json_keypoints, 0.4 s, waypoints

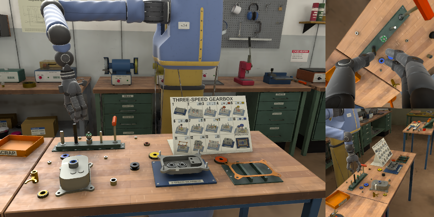R 591 -597 165, 3 12 -99, 72 69 11, 27, tips 0 -25 176, 15 24 178, -15 24 178. Base. Camera 1659 -273 552, -95 6 -31, 6 100 2
{"arm": {"points": [586.6, -610.3, 284.2, 574.0, -612.8, 162.6, 607.6, -580.3, 167.5], "thumb": [0.0, -25.4, 176.5], "index": [15.2, 24.0, 177.7], "middle": [-15.2, 24.1, 177.5]}, "base": [0.0, 0.0, 0.000]}

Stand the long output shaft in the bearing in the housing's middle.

{"arm": {"points": [578.4, -632.4, 275.1, 565.2, -635.0, 153.5, 599.8, -602.7, 158.3], "thumb": [0.0, -25.2, 176.6], "index": [15.2, 23.8, 177.7], "middle": [-15.2, 24.1, 177.7]}}
